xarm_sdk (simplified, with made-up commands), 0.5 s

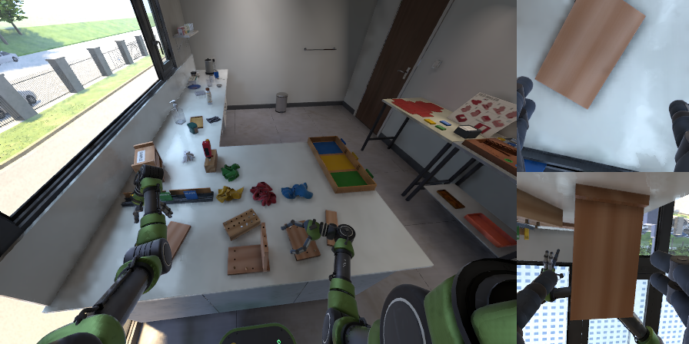R 455 -180 936, -15 95 -28, -97 -20 -16, 90, tips 0 -54 145, 12 53 146, -12 54 147. L 610 439 972, -22 -5 -97, -13 99 -2, 126, tips 0 75 146, 12 -74 147, -12 -74 146. Base. Head -6 43. Camera 117 -8 1688, 72 -8 -69, -10 -99 0
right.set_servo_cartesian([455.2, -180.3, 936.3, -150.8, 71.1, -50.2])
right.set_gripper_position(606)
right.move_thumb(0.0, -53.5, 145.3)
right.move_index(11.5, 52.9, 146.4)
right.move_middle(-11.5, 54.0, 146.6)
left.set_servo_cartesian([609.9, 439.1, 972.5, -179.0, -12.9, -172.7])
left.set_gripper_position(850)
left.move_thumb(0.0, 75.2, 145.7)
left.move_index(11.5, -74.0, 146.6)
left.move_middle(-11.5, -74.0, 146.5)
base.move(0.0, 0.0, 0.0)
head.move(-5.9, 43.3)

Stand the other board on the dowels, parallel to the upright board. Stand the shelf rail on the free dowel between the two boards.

right.set_servo_cartesian([497.9, -297.6, 916.7, -160.7, 39.8, -39.4])
right.set_gripper_position(431)
right.move_thumb(0.0, -41.4, 145.3)
right.move_index(11.5, 41.9, 146.4)
right.move_middle(-11.5, 41.5, 146.6)
left.set_servo_cartesian([588.6, 414.7, 930.1, -178.7, -6.3, -185.8])
left.move_thumb(0.0, 75.7, 146.0)
left.move_index(11.5, -73.7, 146.2)
left.move_middle(-11.5, -73.8, 146.1)
base.move(-0.1, 0.0, 0.0)
